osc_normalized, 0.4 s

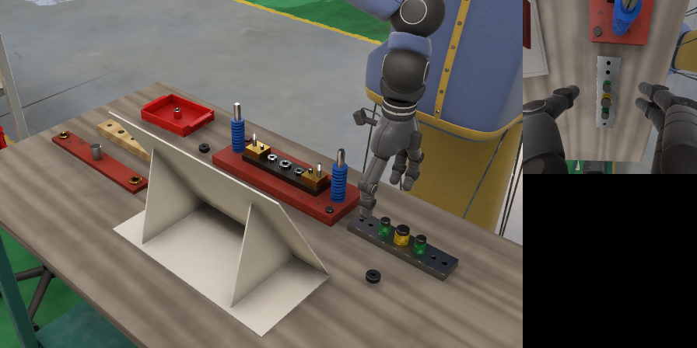R 553 159 961, -1 -2 -100, -100 -3 1, 99, tips 0 -64 178, 15 57 178, -15 57 178. Camera 1372 626 1651, -58 -57 -58, -70 72 -1

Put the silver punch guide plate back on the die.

[0.041, 0.265, -0.207, 0.000, 0.000, 0.000, -0.29, 0.000, -0.043, -0.008, 0.000, 0.072, 0.000, 0.000, 0.072, 0.000]
